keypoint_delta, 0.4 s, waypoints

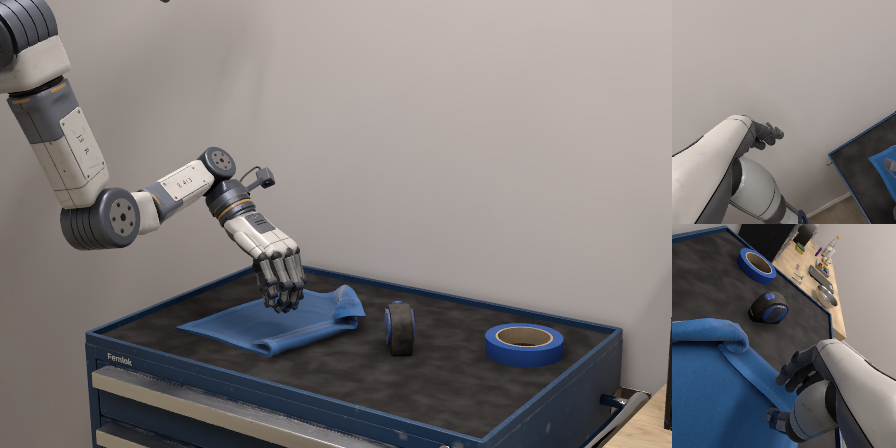R -91 553 1603, 7 100 -6, 78 -9 -62, 27, tips 15 26 125, 21 69 125, 4 68 126, -12 68 121, -27 70 109. L -229 107 1793, 0 100 0, -56 0 -83, 96, tips 15 12 123, 21 -106 124, 4 -106 125, -13 -107 122, -28 -104 102. Camera 611, 0 26 97, 100 1 0

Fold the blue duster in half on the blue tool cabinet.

R485508496507500496491499491t500500499i500500500m500500500r500500500l500500500 L500500500
